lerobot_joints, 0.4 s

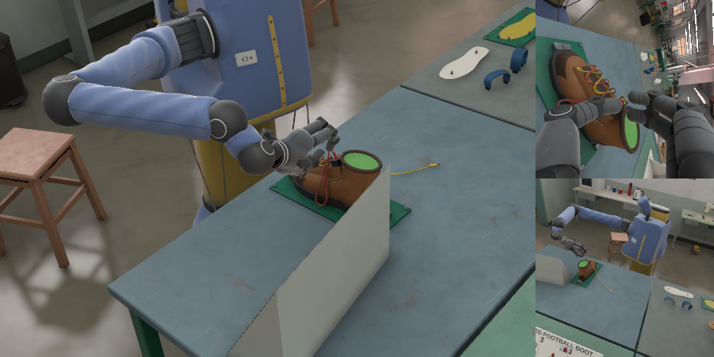R joints 110 51 -103 91 -48 69 71, 764 -162 975, -34 83 -44, 17 52 84, 7, tips 0 -16 159, 15 14 160, -15 14 160. Torso joints 406. Base. Camera 1942 -880 1911, -73 35 -59, 49 87 -9
{"j1.pos": 109.9, "j2.pos": 50.5, "j3.pos": -102.6, "j4.pos": 90.6, "j5.pos": -48.1, "j6.pos": 69.4, "j7.pos": 70.7, "grip.pos": 5, "thumb_x.pos": 0.0, "thumb_y.pos": -15.6, "thumb_z.pos": 158.8, "index_x.pos": 15.2, "index_y.pos": 13.9, "index_z.pos": 159.9, "middle_x.pos": -15.2, "middle_y.pos": 14.1, "middle_z.pos": 160.0, "t1.pos": 405.8, "forward.pos": 0.0, "left.pos": 0.0, "turn_left.pos": 0.0}

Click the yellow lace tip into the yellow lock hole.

{"j1.pos": 120.4, "j2.pos": 45.7, "j3.pos": -108.4, "j4.pos": 87.3, "j5.pos": -52.6, "j6.pos": 73.2, "j7.pos": 61.5, "grip.pos": 5, "thumb_x.pos": 0.0, "thumb_y.pos": -15.7, "thumb_z.pos": 158.8, "index_x.pos": 15.2, "index_y.pos": 14.0, "index_z.pos": 159.8, "middle_x.pos": -15.2, "middle_y.pos": 14.3, "middle_z.pos": 160.0, "t1.pos": 405.9, "forward.pos": 0.1, "left.pos": 0.1, "turn_left.pos": 0.0}
